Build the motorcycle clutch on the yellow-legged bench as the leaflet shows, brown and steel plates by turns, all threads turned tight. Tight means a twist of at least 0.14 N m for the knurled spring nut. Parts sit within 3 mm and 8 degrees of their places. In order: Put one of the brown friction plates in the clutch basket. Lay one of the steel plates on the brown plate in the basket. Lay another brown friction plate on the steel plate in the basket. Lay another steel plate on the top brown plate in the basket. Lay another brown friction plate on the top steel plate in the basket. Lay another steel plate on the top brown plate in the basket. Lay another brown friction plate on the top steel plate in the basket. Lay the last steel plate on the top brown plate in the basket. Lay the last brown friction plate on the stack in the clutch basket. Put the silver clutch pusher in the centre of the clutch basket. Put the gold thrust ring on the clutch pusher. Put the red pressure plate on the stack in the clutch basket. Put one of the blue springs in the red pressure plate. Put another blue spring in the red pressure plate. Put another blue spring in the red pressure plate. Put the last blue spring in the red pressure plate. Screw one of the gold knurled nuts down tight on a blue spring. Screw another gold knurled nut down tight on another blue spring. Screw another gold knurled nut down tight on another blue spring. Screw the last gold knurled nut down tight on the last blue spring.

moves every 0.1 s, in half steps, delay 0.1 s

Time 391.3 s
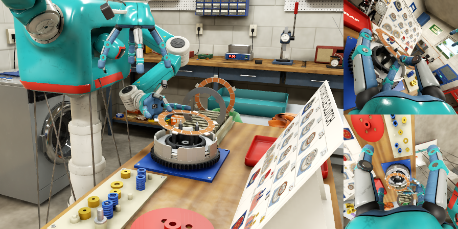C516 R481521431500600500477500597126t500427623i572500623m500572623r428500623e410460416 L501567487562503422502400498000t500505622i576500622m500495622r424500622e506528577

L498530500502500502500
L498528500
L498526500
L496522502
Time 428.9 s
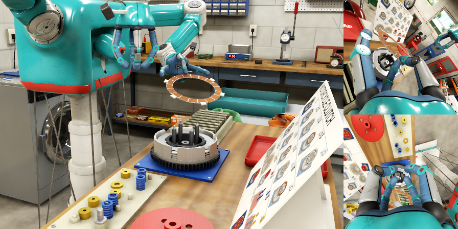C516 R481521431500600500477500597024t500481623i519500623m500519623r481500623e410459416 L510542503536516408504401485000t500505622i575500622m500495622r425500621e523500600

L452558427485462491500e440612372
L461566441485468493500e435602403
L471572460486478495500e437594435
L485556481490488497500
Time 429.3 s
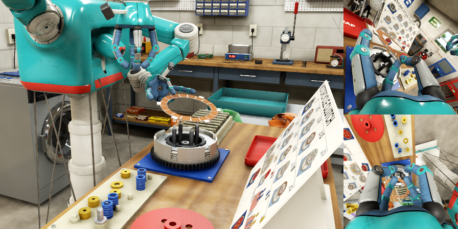C516 R481521431500600500477500597024t500481623i519500623m500519623r481500623e410459416 L501559488560503420501400497000t500505622i575500622m500495622r425500621e510522579

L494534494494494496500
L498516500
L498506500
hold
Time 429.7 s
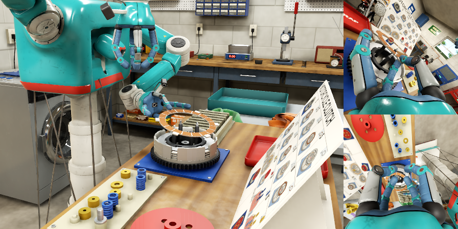C516 R481521431500600500477500597024t500481623i519500623m500519623r481500623e410459416 L500564487562500422500400500000t500505622i575500622m500495622r425500621e507528577

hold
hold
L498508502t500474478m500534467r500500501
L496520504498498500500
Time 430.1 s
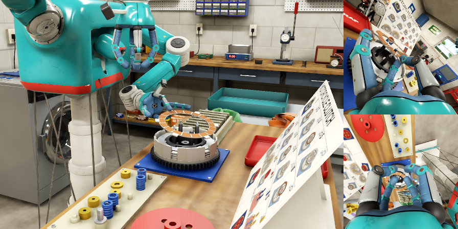C516 R481521431500600500477500597024t500481623i519500623m500519623r481500623e410459416 L500564487562500422500400500000t500505622i575500622m500495622r425500621e507528577

L496526506498496500500
L496528504
L496526502
L496524500
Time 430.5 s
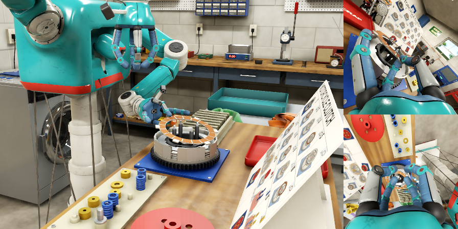C516 R481521431500600500477500597024t500481623i519500623m500519623r481500623e410459416 L500571488564500423500400500000t500505622i575500622m500495622r424500622e504533577

L498520502
L498514502
L498506500
hold
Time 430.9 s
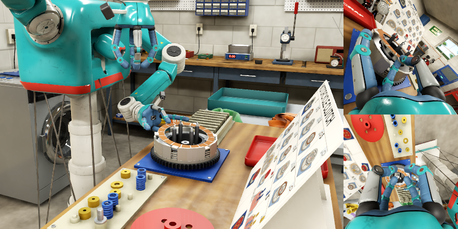C516 R481521431500600500477500597024t500481623i519500623m500519623r481500623e410459416 L499575488564500423500400500000t500505622i575500622m500495622r425500622e503535577

L500498500
hold
hold
hold
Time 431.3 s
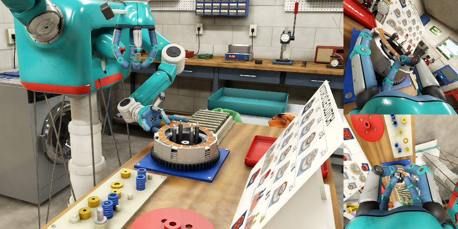C516 R481521431500600500477500597024t500481623i519500623m500519623r481500623e410459416 L499575488564500423500400500000t500505622i575500622m500495622r425500622e503535577

hold
L502498500
hold
hold
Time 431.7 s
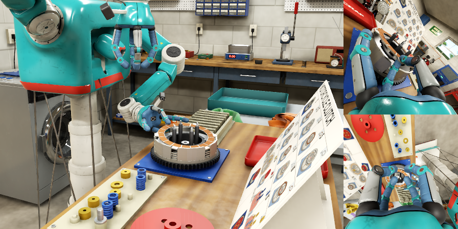C516 R481521431500600500477500597024t500481623i519500623m500519623r481500623e410459416 L499575488564500423500400500000t500505622i575500622m500495622r425500622e503535577

R495510484500498500500 L502498500498500498500t500486490m500520486
R489526467500494500500e487524487 L502498500496500496500t500500499m500501500
R484544447500484500500 L500498498t500501500m500499500
R481556431500474500500 L498500498t500502500m500497500
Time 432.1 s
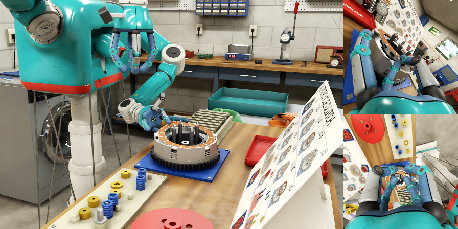C516 R480525426500600500473500596024t500481623i519500623m500519623r481500623e408464414 L500575488563497423498400502000t500507623i575500622m500494622r425500622e502536577

R478560425500464500500 L494504506t500502500m500496500
R478560425500458500500 L487506517t500503500i501500499m500496500r499500499
R478560427500458498500 L480506526t500503499i503500499m500495500r497500499
R476560426500458498500 L478498528
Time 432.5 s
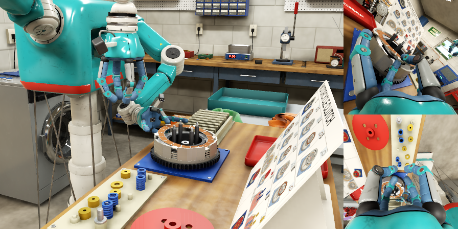C516 R476539410499600500448499585024t500481623i519500623m500519623r481500623e405469412 L498576491563497423498400502006t500510623i575500621m500490622r424500622e502537578

R476562426500456500500 L482466525t500501500
R479562429500456500500 L492436529500504500500i506500497r494500496e535458511
R481568435500456498500 L518440549502520500500t500501501i511500494m500499501r489500493
R484576445500456498500e517530491 L543458571502536500500i511500493r488500492
